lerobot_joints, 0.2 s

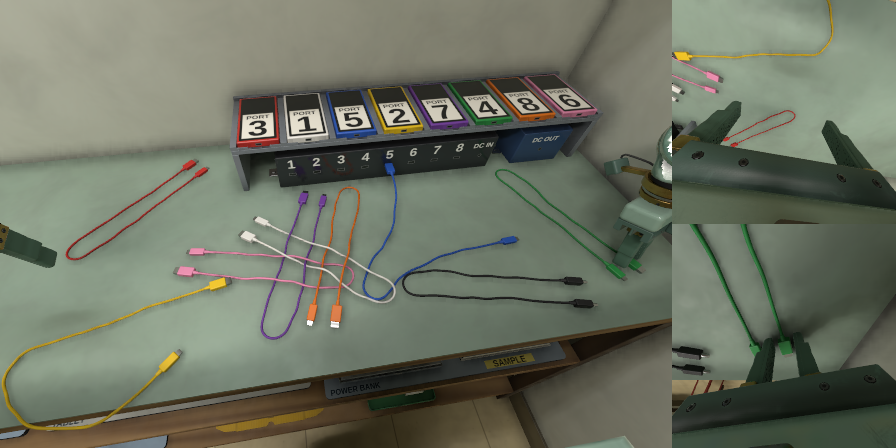R joints 82 81 -89 89 118 -106 -158, 386 -557 834, -24 -9 -97, 34 -94 0, 26. L joints 64 81 -44 129 117 -110 81, 424 365 973, 26 1 -97, 0 100 1, 110. Torso joints 264. Base. Head -9 52. Camera 171 -11 1292, 61 -9 -78, -15 -99 0
{"right_j1.pos": 82.4, "right_j2.pos": 81.4, "right_j3.pos": -88.6, "right_j4.pos": 88.6, "right_j5.pos": 117.9, "right_j6.pos": -106.2, "right_j7.pos": -158.0, "right_grip.pos": 24, "left_j1.pos": 63.9, "left_j2.pos": 81.4, "left_j3.pos": -43.7, "left_j4.pos": 129.5, "left_j5.pos": 116.8, "left_j6.pos": -110.2, "left_j7.pos": 80.8, "left_grip.pos": 100, "t1.pos": 264.0, "forward.pos": 0.0, "left.pos": 0.0, "turn_left.pos": 0.0, "pan.pos": -8.6, "tilt.pos": 51.6}

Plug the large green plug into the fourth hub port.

{"right_j1.pos": 82.1, "right_j2.pos": 81.4, "right_j3.pos": -88.7, "right_j4.pos": 88.6, "right_j5.pos": 117.6, "right_j6.pos": -105.5, "right_j7.pos": -158.3, "right_grip.pos": 0, "left_j1.pos": 64.1, "left_j2.pos": 81.2, "left_j3.pos": -43.7, "left_j4.pos": 129.4, "left_j5.pos": 117.0, "left_j6.pos": -110.5, "left_j7.pos": 81.0, "left_grip.pos": 100, "t1.pos": 263.7, "forward.pos": 0.0, "left.pos": 0.2, "turn_left.pos": 0.0, "pan.pos": -8.7, "tilt.pos": 51.6}
